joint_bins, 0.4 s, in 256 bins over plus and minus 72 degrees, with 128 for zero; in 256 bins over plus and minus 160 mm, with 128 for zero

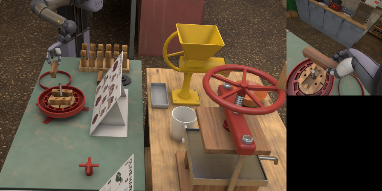R joints 90 107 89 96 -129 -95 145, 280 -640 268, 34 -32 -89, -83 -55 -11, 21, tips 13 22 104, 20 55 105, 5 56 105, -8 36 47. Torso joints 827. Base. Camera 1346 -1772 1225, -34 72 -60, 88 47 6

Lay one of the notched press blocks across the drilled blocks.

120 116 103 116 131 154 149 19 128 128 128 128 128 128 128 128 128 128 128 128 128 128 128 128
